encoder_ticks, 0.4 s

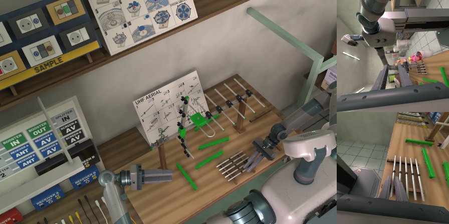R joints 77 55 -123 126 -107 18 -23, 395 -111 33, 0 71 -70, 100 0 0, 16. L joints 30 57 -9 95 150 -107 -153, 422 337 363, -43 -89 -14, 0 15 -99, 34. Torso joints 753. Base. Camera -243 660 1666, 57 -30 -77, -53 -85 -6
2927,2678,653,3486,835,2249,1786,16,2386,2695,1941,3131,3756,829,302,34,753,0,0,2048

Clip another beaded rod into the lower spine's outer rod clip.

2920,2678,657,3484,823,2250,1790,0,2386,2695,1940,3131,3756,829,302,34,753,0,0,2048
